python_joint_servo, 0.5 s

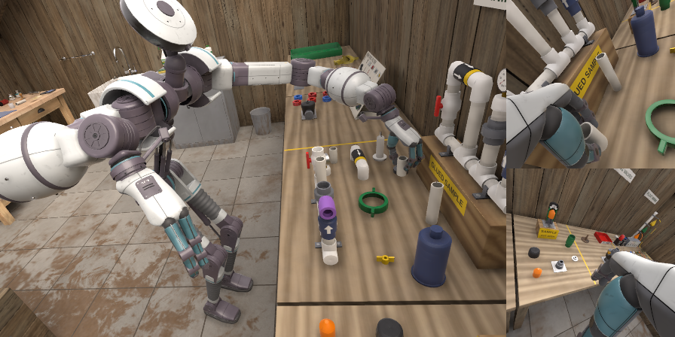R joints 109 113 -71 135 -109 76 -124, 439 -568 338, 1 1 -100, 85 -52 1, 119, tips 21 -14 152, 30 130 154, 6 130 155. L joints 100 41 -82 85 69 -51 17, 871 144 105, 0 0 -100, -86 51 0, 25, tips 21 -34 153, 34 -80 155, 9 -79 154. Torso joints 458. Base. Camera 802 -899 757, -39 76 -52, 92 35 -18
right.servo_j([1.910, 1.976, -1.233, 2.354, -1.896, 1.325, -2.161])
right.gripper.move(0.119)
right.move_thumb(0.021, -0.014, 0.152)
right.move_index(0.030, 0.130, 0.154)
right.move_middle(0.006, 0.130, 0.155)
left.servo_j([1.741, 0.715, -1.436, 1.482, 1.196, -0.882, 0.298])
left.gripper.move(0.025)
left.move_thumb(0.021, -0.034, 0.153)
left.move_index(0.034, -0.080, 0.155)
left.move_middle(0.009, -0.079, 0.154)
torso.move(0.458)
base.move(0.000, 0.000, 0.000)

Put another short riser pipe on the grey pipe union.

right.servo_j([1.908, 1.976, -1.236, 2.354, -1.899, 1.323, -2.160])
left.servo_j([1.817, 0.692, -1.442, 1.679, 1.209, -0.980, 0.370])
left.gripper.move(0.010)
left.move_thumb(0.022, -0.049, 0.149)
left.move_index(0.033, -0.073, 0.152)
left.move_middle(0.009, -0.071, 0.151)
torso.move(0.459)
